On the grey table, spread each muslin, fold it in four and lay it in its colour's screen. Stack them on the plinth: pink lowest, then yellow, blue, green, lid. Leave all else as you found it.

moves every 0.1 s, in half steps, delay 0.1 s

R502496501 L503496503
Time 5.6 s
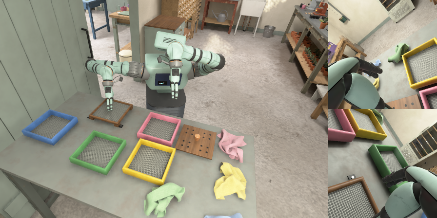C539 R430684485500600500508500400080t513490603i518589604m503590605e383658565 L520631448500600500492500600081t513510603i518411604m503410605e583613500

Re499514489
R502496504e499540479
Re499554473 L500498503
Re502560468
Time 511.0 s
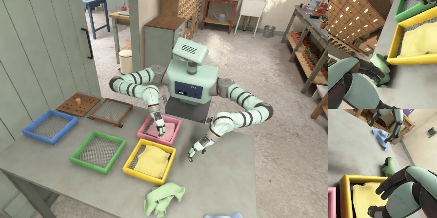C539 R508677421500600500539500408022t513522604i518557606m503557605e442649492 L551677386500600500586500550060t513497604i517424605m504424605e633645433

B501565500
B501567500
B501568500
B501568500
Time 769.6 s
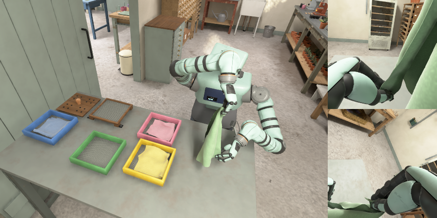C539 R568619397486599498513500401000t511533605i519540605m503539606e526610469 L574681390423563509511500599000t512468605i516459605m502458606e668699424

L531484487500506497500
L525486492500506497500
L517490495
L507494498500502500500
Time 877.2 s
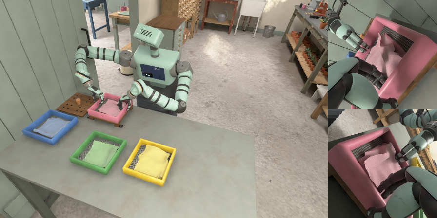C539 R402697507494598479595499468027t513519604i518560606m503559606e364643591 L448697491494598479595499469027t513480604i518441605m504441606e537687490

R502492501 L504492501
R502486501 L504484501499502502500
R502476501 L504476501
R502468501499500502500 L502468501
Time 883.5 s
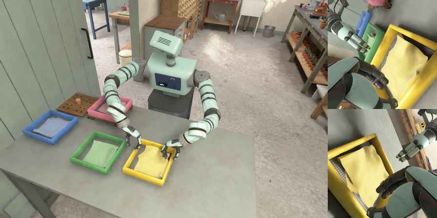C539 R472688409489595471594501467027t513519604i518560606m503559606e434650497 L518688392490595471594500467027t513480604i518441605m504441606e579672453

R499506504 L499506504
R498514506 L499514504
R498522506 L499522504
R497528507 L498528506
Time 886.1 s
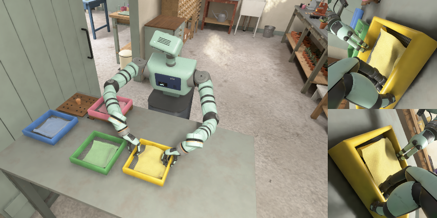C539 R471704409490595471594500467010t513530605i518552605m503552606e432658498 L518704393490595471594500466007t513472604i518453605m503452605e579681455

Rt502517493i499486495m500492497
Rt502520491i499486494m501492496 Li498514494
Rt502519492i499486495
hold
Rm500493497
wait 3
R500484503 L502484504498500499500
R499472504 L501472506
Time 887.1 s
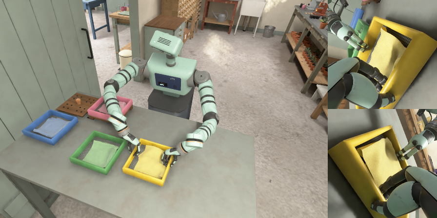C539 R471704409490595471594500467006t513531604i517550605m503551605e432658497 L518704393490595471594500466007t513472604i519453605m503452606e579681455

R497460510 L497460510
R495454519 L495454516
R492450522e485472509 L494452521
R491452524e487472510 L492452522
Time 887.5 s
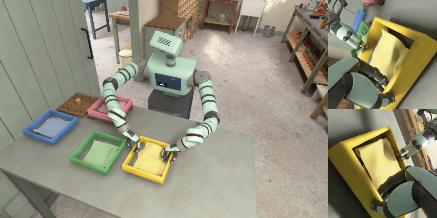C539 R470696411490595471594500467006t513531604i517550605m503551605e428652499 L517696395490595471594500466007t513472604i519453605m503452606e580677454

R491452521e488478511 L492452522
R491454521e491482508 L492454522
R493464518e493488505 L493464518
R494472513e497492503 L496472512
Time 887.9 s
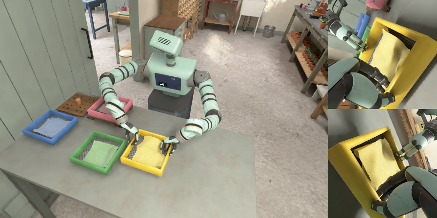C539 R469686415490595471594500466006t513531604i517550605m503551605e425647502 L515687399490595471594499467007t513472604i519453605m503452606e581674453

Re502498501 L498486509
R501492506
hold
hold
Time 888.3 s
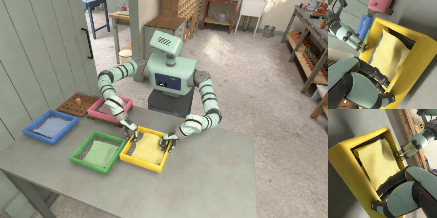C539 R468684416490595471594500467006t513531604i517550605m503551605e424646503 L515685400490595471594500466007t513472604i519453605m503452606e581673453

R500502503 L500500503
R500510503 L500508503t503479491i497515493
R500518503 L500516503
R500522503 L500522503
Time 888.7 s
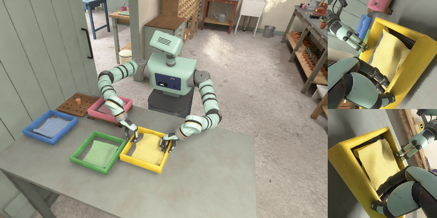C539 R468686416490595471594500467006t513531604i517550605m503551605e424647503 L515686400490595471594500466007t513472604i519453605m503452606e581674453

R499524504498500499500 L500524503498498499500i500514494
R499524504 L499522504
R499524504 L499522504
R500524503 L502524504
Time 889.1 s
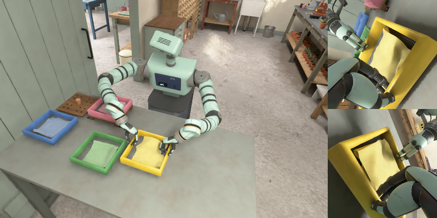C539 R468692416490595471594499467006t513531604i517550605m503550605e423650503 L515692400491595470594499467007t513472604i518453605m503452606e582678454

R500524503 L500524503
R500522503 L500522503
R499518504 L500516503
R499510504 L500508503
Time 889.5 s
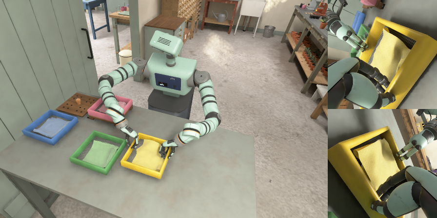C539 R468698416490595471594499467006t513531604i517550605m503550605e423654503 L515698400491595470594499467007t514472604i519453605m503453606e582681455

L502502504
Rt501519492 L502498504
hold
hold
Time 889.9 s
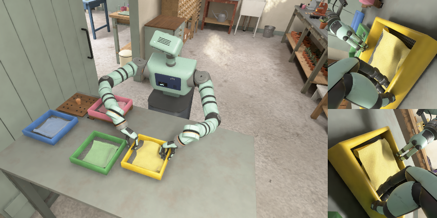C539 R468700416490595471594499467006t512531604i517550605m503551605e423655503 L515700400491595470594499467007t514472604i519453605m503452606e582682456

R500498503 L500498503
R499500504 L500500503
R501502506 L500500503
R501502506 L499502504
R499502504 L501502506
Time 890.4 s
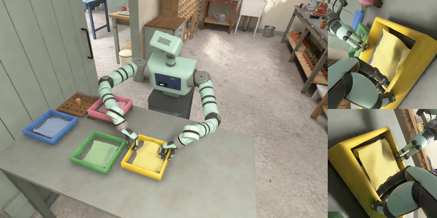C539 R468701416490595471594499467006t512531604i517550605m503551605e423656503 L515701400491595470594499467007t514472604i519453605m503452606e582683456

R500500503 L502502504
R502498504
Lt501479491i497515493m501508496
hold
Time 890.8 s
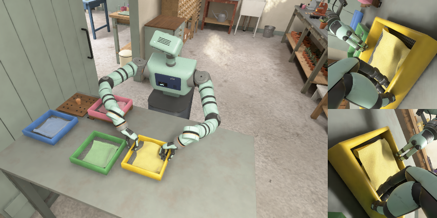C539 R468702416490595471594499467006t512531604i517550605m503551605e423656503 L515702400491595470594499467007t514472604i519453605m503452606e583684456

hold
R500498503t500510497i500493498m500497499 L500498503500502503500t502489496i503508497m501504498
R499500504t499500500i500499500m500499500 L502498501t501500500i503501500m499500500
R499502504502500501500t500499500i500501500m500501500 L502502501t501501500i503499500m500499500
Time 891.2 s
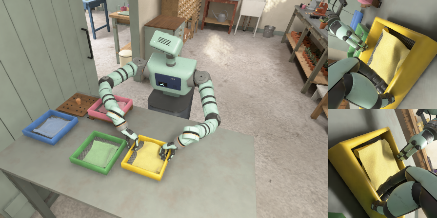C539 R468702416490595471594499467007t512531604i517550605m503551605e423656503 L515702400490595471594500467007t512472604i514453605m503453605e583684456

R499506502t500498500i500502500m500502500 L500504503t501501500i501498500m499498500
R499506502t501498500m500502500 L500506500t501502500i501498500m500498500
R500504503t500497500i500502500m500503500 L500506500t500502500i501497500m500497500
R500504503t500497500i500504500m500503500 L500504503t500505500i501493500m500493500
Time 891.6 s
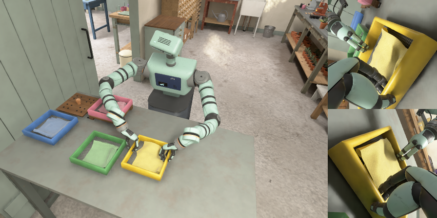C539 R468704416490595471594500467012t512528604i517553606m503553605e423657502 L515704399489595471594500466012t513474604i517450605m503450606e582685457

R500504503i500503500m500502500 L501502506t500503500i500494500m500494499
Rt500497500 Lt500501500i500496500m501496499
R500500503t501497500 L500500503
hold
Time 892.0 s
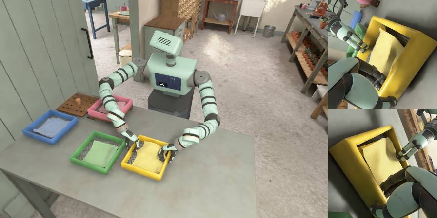C539 R468705416490595471594500467018t512525604i517556606m503555605e423658502 L515705400489595471594500466021t513477604i518444605m503444605e582685457

hold
hold
R501496506
Rt500504501i500494500m500495500 Lt500496500i500505500m500504500
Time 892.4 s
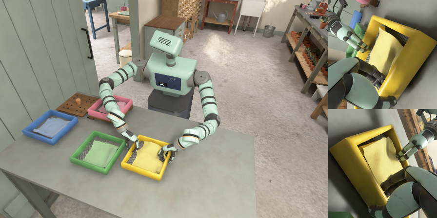C539 R468705416490595471594500467020t513523604i517556606m503555605e423658503 L515705400489595471594500466020t513477604i518444605m504444605e582685457

hold
Rt500505500i500493500m500494500 Lm500504500
Rt500506499i500498499m500499499 Lt499496500i500505500m500504500
Rt500506499 Li500505500m500504500
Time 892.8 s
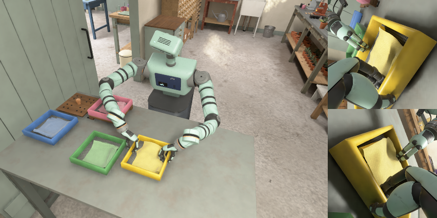C539 R468705416490595471594500467010t513528605i517551606m503551606e423658503 L515705400489595471594500466012t513473604i518449605m504448605e582685457

Rt500501499i500497499m500499499 Lt500497500i500501500m500504500
Rt501509497i500490497m500495498 Lt500499500i500502499m499500500
Rt502517493i499484494m501491497 Lt501490497i500508497m500503499
Rt503525489i499480492m501489496 Lt502480492i499515494m500506497
Lt503474488i499519492m501509496
Rm500492496
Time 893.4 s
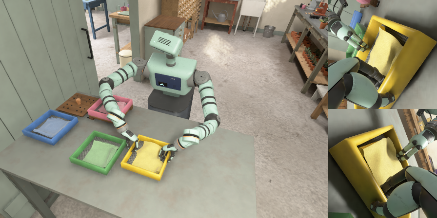C539 R468705416490595471594500467006t513530604i517549605m504549605e423658503 L515705400489595471594500466008t513471604i518451605m503450605e582685457

hold
Li503519492
Rm500492497
hold
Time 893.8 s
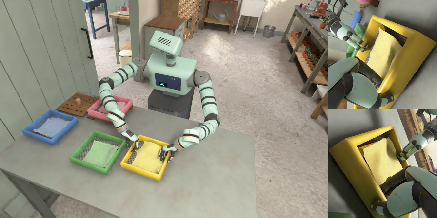C539 R468705416490595471594500467006t513530604i518548606m503549605e423658503 L515705400489595471594500466006t512470604i516451605m504451605e582685457

hold
hold
R500492503 L500492503
R500488503 L502488504
R500484503 L502484504
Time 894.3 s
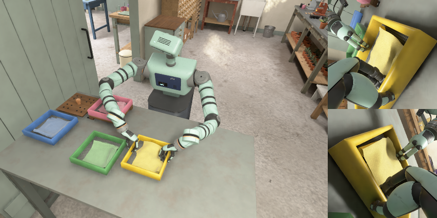C539 R468705416490595471594500467006t513530604i518548606m503549605e423657503 L515704400489595471594500466006t514470604i520452606m504451605e583685457

R500482503499500502500e505490497 L502482504
R500480503e505488497 L500480503
R500480503 L500480503501500498500
R500482503 L500484503
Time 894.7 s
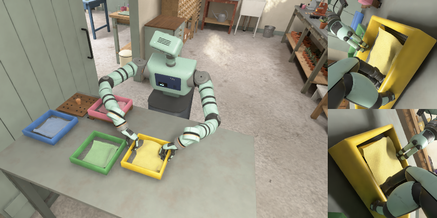C539 R468702416489595471594500467006t513530604i518548606m503549605e423655502 L515702400489595471594500466006t514470604i520452606m504451605e583684456

R499486504 L502488504
hold
hold
R500496503
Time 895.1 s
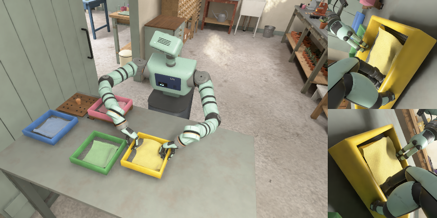C539 R468700416489595471594500467006t513530604i518548606m503549605e423654503 L515700400490595471594500467006t514470604i520452606m504451605e582683456

hold
R499494504 L500494503
R498482509 L499482507
R494468513497500500500 L497468513
R492456519 L493454518497500500500
R488448524 L490446522
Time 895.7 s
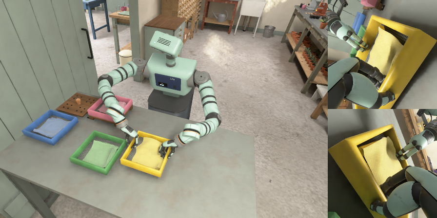C539 R468696418489595470594500467006t513530604i518548606m503549605e421651504 L514696401490595471594500467006t514470604i520452606m504451605e583680455

R484450529 L486448530
R481458533 L482458535
R473472543 L474470541
R468482549 L468482549
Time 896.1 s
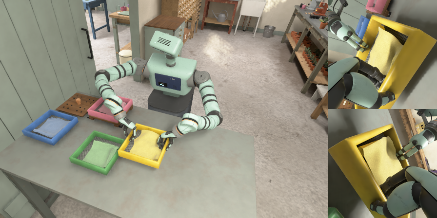C539 R465687423489595469594500467006t513530604i518548606m503549605e417647508 L511687406490595470594500467006t514470604i520452606m504451605e583677454

R466488552e464492538 L466488552
R464490553e464492541 L467488553
R466488555e466494542 L467486553
R467488553e469498542 L468488552
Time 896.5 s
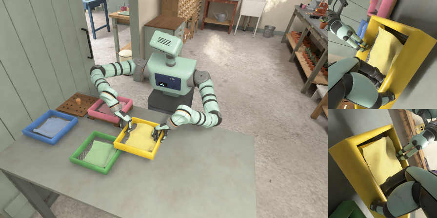C539 R458685433489595469594500467006t513530604i518548606m503549605e408645518 L504685417490595470594500467006t514470604i520452606m504451605e583678454

R467488550e471496546 L468488552500500500500
R466490552e473494545 L468488552
R466490552 L468488552
R466488552 L468488552
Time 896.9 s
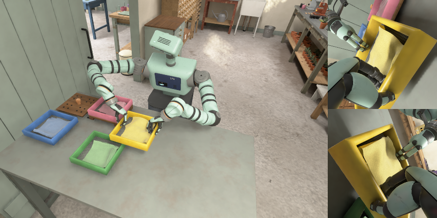C539 R450683444489595469594500467006t513530604i518548606m503549605e400643529 L497683428490595470594500467006t514470604i520452606m504451605e580677454

R466488552 L467488550e473502499
R466490552 L467488550e470504499
R467490550 L468488552
R468488552 L468488552
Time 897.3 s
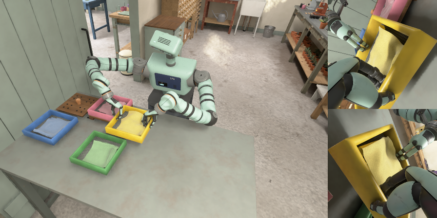C539 R442681457489595469594500467006t513530604i518548606m503549605e394641544 L488681440490595470594500467006t514470604i520452606m504451605e574677454

R467488553 L468488552
R467488553 L470486553t502475488m500509496
R468488552 L470488550
R469490547 L471488549
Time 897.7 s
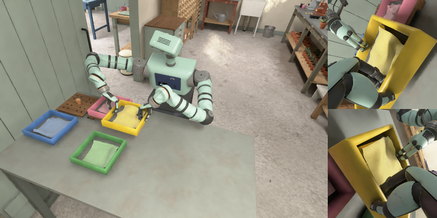C539 R435679466489595469594500467006t513530604i518548606m503549605e393640554 L482679450490595470594499467006t514470604i520452606m504451605e569675454

R476490539 L478490539
R484492529500500500500 L486492527
R493494515 L494494513
L501496506
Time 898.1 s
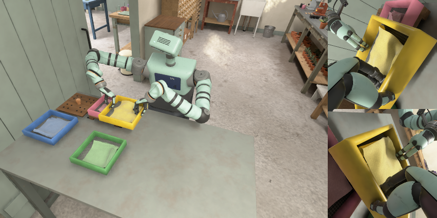C539 R430678475490594469594499467006t513530604i518548606m503549605e392638564 L476678458490595470594499467006t514470604i520452606m505451605e564672454

hold
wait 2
Rm501491495
L504494501
R504496501 L506494499
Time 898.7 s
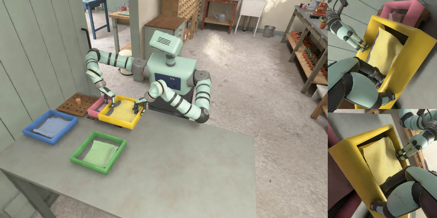C539 R429678475490595469594499467006t513530604i518548606m503549605e392638564 L476678459490595470594500467006t514470604i520452606m505451605e564672454

L506496499
hold
hold
hold
B496493500
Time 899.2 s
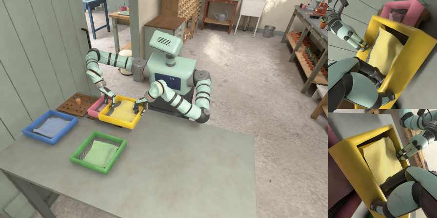C539 R430678475490595469594500467006t513530604i518548606m503549605e392638564 L476678458490595470594500467006t514470604i520452606m505451605e564672454

B489481499
L498494509 B482469499
B477459499
B473453499
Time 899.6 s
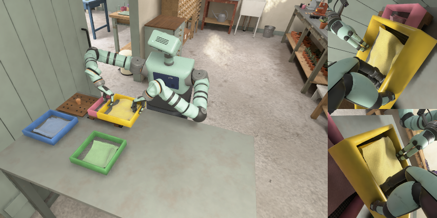C539 R423678483489595470594500466006t513530604i518548606m503549605e383638576 L469678467489595470594500467006t514470604i520452606m505451605e554672464

B472452498
B473454498
B477460499
B483470499
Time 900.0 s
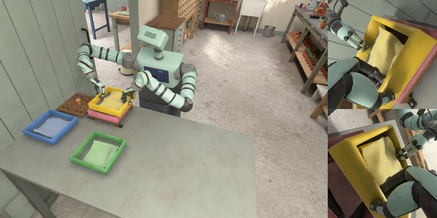C539 R406678503490595469594499466006t513530604i518548606m503549605e368638593 L452678486490595470594499466006t514470604i520452606m505451605e539672482

B489482499
hold
hold
hold
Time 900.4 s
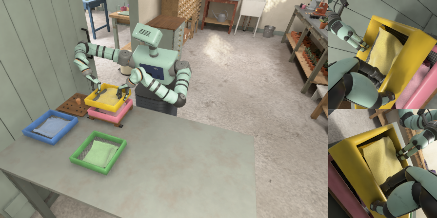C539 R401678509490595469594499466006t513530604i518548606m503549605e364639597 L447678492490595470594499466006t514470604i520452606m505451605e536673486

hold
hold
hold
hold
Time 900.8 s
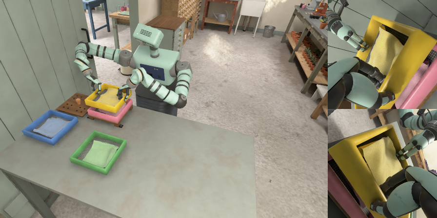C539 R401678508489595469594499466006t513530604i518548606m503549605e364638598 L448678491490595470594500466006t514470604i520452606m505451605e535672486

hold
hold
hold
R503500503 L503500503
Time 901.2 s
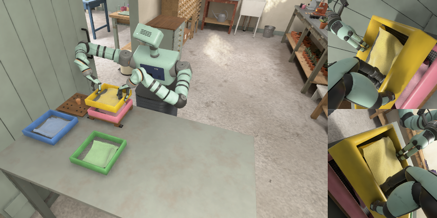C539 R401678508489595470594500466006t513530604i518548606m503549605e364638597 L448678491489595470594500466006t514470604i520452606m505451605e535672486

R503506503 L503506503
R503510500 L503512500
R504512498t503525488i498482491m501492496 L504514498
R504514498 L504516498
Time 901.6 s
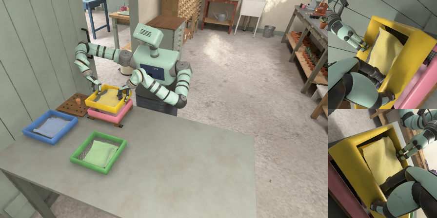C539 R401681508489595469594500466006t513530604i518548606m503549605e364639597 L448680491490595470594500466006t514470604i520452606m505451605e536675486

R503514500 L506514499
R503510500502498501500i495481490m500493497 L504510501502500501500
R503506500 L504506501
hold
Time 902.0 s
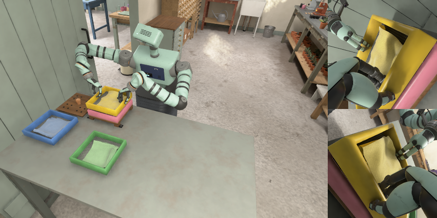C539 R402684507489595470594500466006t515530604i522548605m505549605e364640596 L448684491489595471594500466006t514470604i520452606m505451605e537677487

R503496503
hold
hold
hold
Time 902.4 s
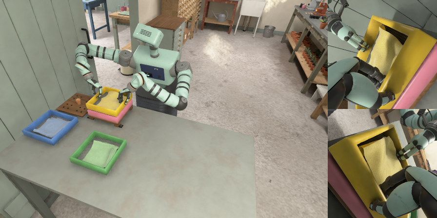C539 R402685507489595470594500467006t514530604i519548605m504549605e364640596 L448684491489595471594500466006t514470604i520452606m505451605e537677487

L503498500
R503498500497500500500 L504502501497498500500
R503502500496500502500 L503502503496498502500
R502502501 L503502503
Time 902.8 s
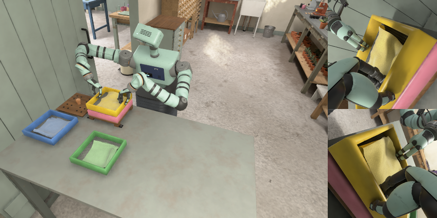C539 R402685507489594469594500467006t514530604i519548605m504549605e364640596 L448685491489594469594501467006t514470604i520452606m505451605e537678487

R502502501 L503504503
R502502501 L503504503
R503502503 L503502500
R503504503 L503502500
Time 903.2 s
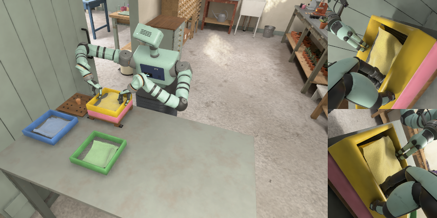C539 R402686507489594468594500466006t514530604i519548605m504549605e364641596 L448687491489594469594501467006t514470604i520452606m505451605e538679487

R502504501 L503502503
R502502501 L503504503
R502504501
L502504501
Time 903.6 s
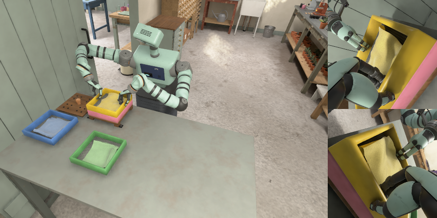C539 R402687507489594468594500466006t514530604i519548605m504549605e364641596 L448687491488594469594501467006t514470604i520452606m504451605e538680487

R502496501i498482491 L502498501
hold
hold
Rt504525488i501483493
L503498500
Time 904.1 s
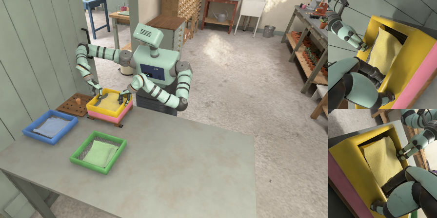C539 R402687507489594469594500467006t513530604i514548605m504549605e364641596 L448687491489594469594501467006t514470604i520452606m504451605e538680487

hold
R503498500t502514495i502490496m500496498 Lt502477490i497517492m500508496
Rt500501500i501499500m500499500 Lt500488495i498508496m499502498
Rt500499500i500501500m500501500 Lt499503500i499496499m499494500
Rt500499500i499502500m500502500 Lt499509501i500491500m499491501
Rt500499500m500502500 Lt499510501i500490500m499491501
Rt500498500i499503500m500503500 Lt499509500i499492500
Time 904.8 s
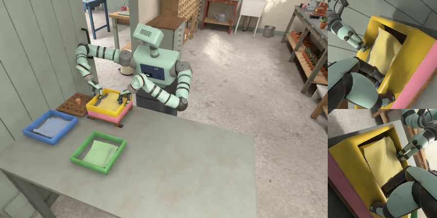C539 R402687507489594468594500467010t512527604i514550605m504550605e364641596 L448687490489594469594501467013t513473604i519448605m504447605e538680487

Rt500493500i500507500m500507500 Lt500504500i499497500m500498500
Rt500493500 Lt500501500
Ri502505500 Lt500499500
R502496501t500498500i502503500
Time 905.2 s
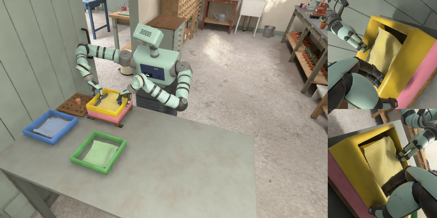C539 R402687507489594468594500467020t512522604i514555605m504556605e364641596 L448687490489594469594501467027t513481604i518441605m503441606e538680487

hold
Ri502501500
Rm499500500
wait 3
R502488501 L503490503
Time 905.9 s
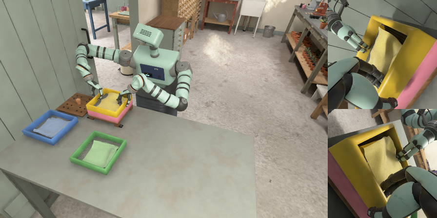C539 R402687507489594468594500467025t512520604i517558605m503558605e364641596 L448687490489594469594501467026t513480604i518441605m503441606e538680487

R503480503 L503480503
R503472503 L503472503
R502466501 L502466504
R502464501 L500464503
